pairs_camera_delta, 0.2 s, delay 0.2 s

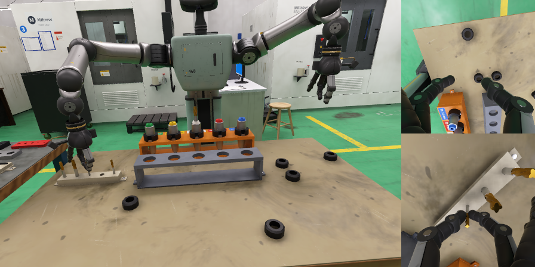R -422 123 798, 5 93 35, -77 -19 61, 1, tips 0 -12 144, 23 98 133, 0 7 146, -23 97 134. L 462 -137 807, 4 93 37, -15 37 -92, 43, tips 0 31 145, 23 -102 129, 0 -30 147, -23 -103 129. Base. Camera 450, -5 -93 -36

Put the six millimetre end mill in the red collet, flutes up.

R: position x=+30 y=-65 z=-12 rotation rx=-0.1 ry=+0.0 rz=+0.0 grip=-1 thumb thumb_x=+0 thumb_y=+6 thumb_z=-2 index index_x=+0 index_y=-9 index_z=+7 middle middle_x=+0 middle_y=-10 middle_z=-4 ring ring_x=+0 ring_y=-10 ring_z=+6 | L: position x=+0 y=+0 z=+0 grip=+1 thumb thumb_x=+0 thumb_y=+1 thumb_z=+0 index index_x=+0 index_y=+0 index_z=+0 middle middle_x=+0 middle_y=+0 middle_z=+0 ring ring_x=+0 ring_y=+0 ring_z=+0 | base forward=+0 left=+0 turn_left=+0.0
